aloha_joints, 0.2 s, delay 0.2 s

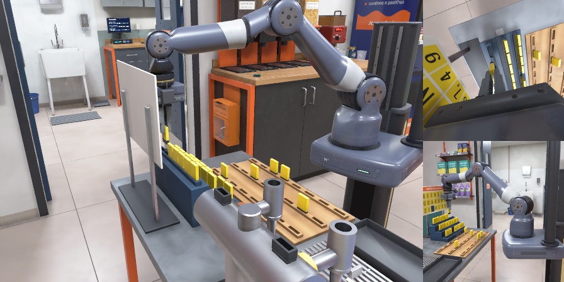R joints 30 57 38 1 85 -105, 603 -306 994, 0 1 -100, -97 26 0, 7. Torso joints 501. Base. Camera 1112 414 1281, -65 -68 -35, -72 69 -1
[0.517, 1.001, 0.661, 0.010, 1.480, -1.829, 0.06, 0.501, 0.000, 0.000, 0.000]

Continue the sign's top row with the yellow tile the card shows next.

[0.513, 1.018, 0.701, 0.010, 1.419, -1.826, 0.00, 0.501, 0.000, 0.000, 0.000]
